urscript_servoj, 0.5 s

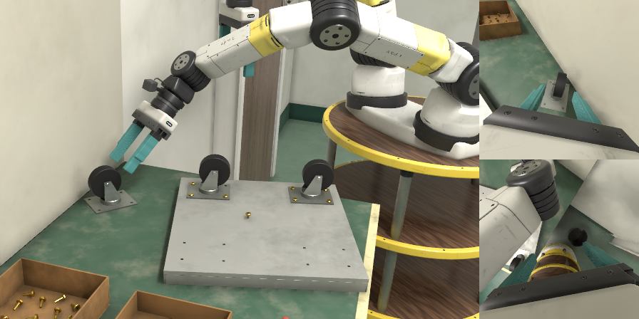R joints -8 14 -5 105 -9 62 8, 537 -159 292, 0 0 -100, 0 -100 0, 110. L joints -12 68 30 69 -96 46 91, 838 -131 98, 68 6 -73, 10 -100 0, 64. Camera 1245 1061 655, -47 -79 -40, -87 49 6
servoj([-0.1459, 0.2408, -0.0820, 1.8357, -0.1598, 1.0802, 0.1424]) # right
rq_move(0) # right
servoj([-0.2007, 1.1785, 0.5187, 1.2121, -1.6686, 0.8031, 1.5899]) # left
rq_move(106) # left

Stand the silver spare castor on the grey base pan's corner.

servoj([-0.1464, 0.2399, -0.0819, 1.8367, -0.1599, 1.0802, 0.1432]) # right
servoj([-0.2071, 1.3122, 0.5037, 1.0113, -1.6451, 0.7552, 1.4762]) # left
rq_move(139) # left
